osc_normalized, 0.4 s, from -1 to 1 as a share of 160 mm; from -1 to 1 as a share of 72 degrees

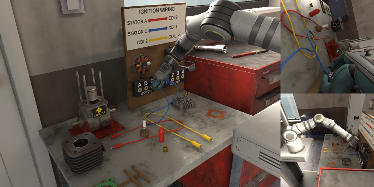R 597 72 85, 40 7 -91, -18 98 0, 0, tips 16 31 90, 16 44 92, 6 37 54. Base. Camera -74 629 440, 75 -53 -39, -59 -81 -5

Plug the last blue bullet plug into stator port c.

[-0.006, -0.002, 0.002, 0.000, 0.000, 0.000, 0.68, -0.008, -0.096, 0.023, -0.016, 0.103, 0.026, -0.001, 0.005, 0.024, 0.000, 0.000, 0.000]
